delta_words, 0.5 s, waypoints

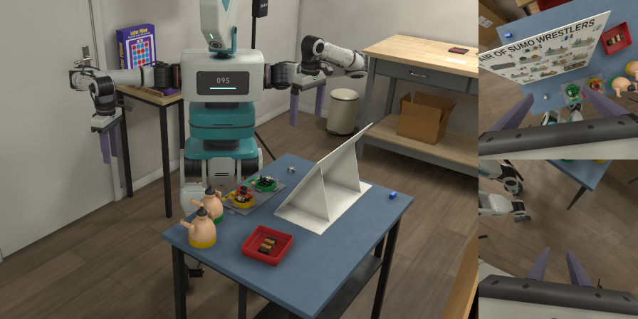R -433 785 1474, 0 100 0, -27 -1 -96, 43. L 252 663 1569, 0 100 0, -72 0 -69, 128. Base. Camera 979, 1 47 88, 100 -2 0

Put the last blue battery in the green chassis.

R right 0 tipaway 0 L right 77 down 2 near 8 tipaway 0 close 38 B500500500
